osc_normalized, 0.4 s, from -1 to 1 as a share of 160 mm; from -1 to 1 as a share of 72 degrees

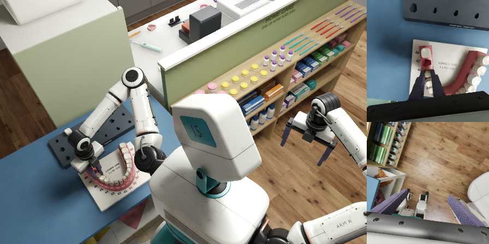R 412 -155 293, 0 0 -100, 0 -100 0, 128. L -45 504 78, 0 0 -100, 100 0 0, 18. Base. Camera -284 -199 1235, 47 40 -79, 61 -79 -4

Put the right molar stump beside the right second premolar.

[0.000, 0.000, 0.000, 0.000, 0.000, 0.000, -1.00, 0.001, 0.000, -0.032, 0.000, 0.000, 0.000, 1.00, 0.000, 0.000, 0.000]
